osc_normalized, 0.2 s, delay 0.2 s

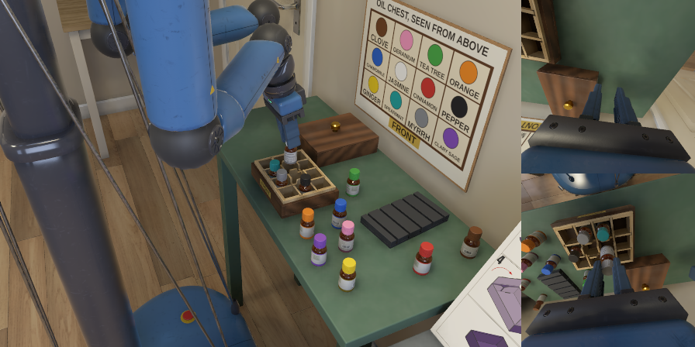R 344 7 124, 21 0 -98, 0 100 0, 20. L 409 199 112, 21 0 -98, -1 100 0, 25. Base. Camera -34 -762 657, 30 75 -59, 92 -38 -1

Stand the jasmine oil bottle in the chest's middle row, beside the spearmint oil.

[0.001, 0.001, -0.127, 0.000, 0.000, 0.000, 1.00, 0.000, 0.000, 0.000, 0.000, 0.000, 0.000, 0.46, 0.000, 0.000, 0.000]
